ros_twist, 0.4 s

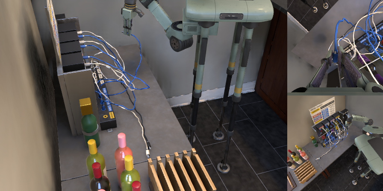R 538 107 1110, 12 2 -99, 32 94 5, 14. Base. Camera 258 1714 1924, 10 -78 -62, -99 -10 -3

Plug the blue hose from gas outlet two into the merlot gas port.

twist: {linear: {x: 0.000, y: 0.000, z: 0.000}, angular: {x: 0.00, y: 0.00, z: 0.00}}
gripper: {position: 0.000}
cmd_vel: {linear: {x: -0.019, y: 0.145}, angular: {z: 0.000}}
